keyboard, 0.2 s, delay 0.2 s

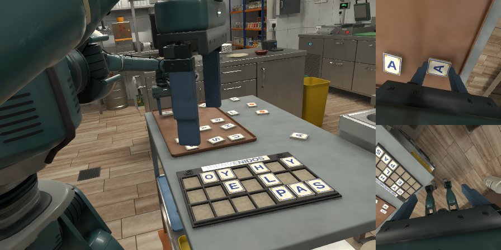R 8 102 302, 0 100 0, -28 0 -96, 110. L -131 377 1184, -1 100 1, -97 -1 -24, 51. Base. Camera 404, -3 36 93, 100 9 0

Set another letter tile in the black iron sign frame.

L> d13 r11 s22 q4 x10
